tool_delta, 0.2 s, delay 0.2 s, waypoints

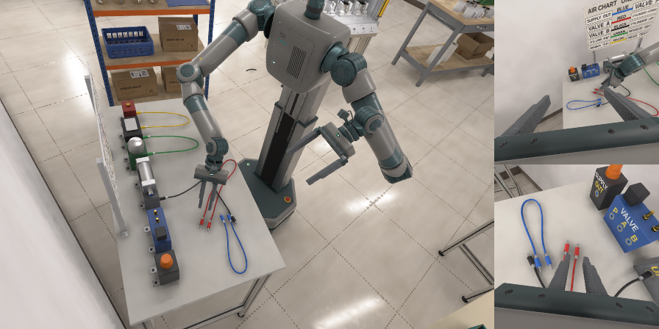R 1 1080 649, -8 85 -52, -99 0 15, 30. L 296 726 618, -72 60 -34, -35 11 93, 128. Base. Camera 1153, 13 76 63, 99 -16 0

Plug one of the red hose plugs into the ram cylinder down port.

R505502545500500500497 L500500500500500500500 B500500500
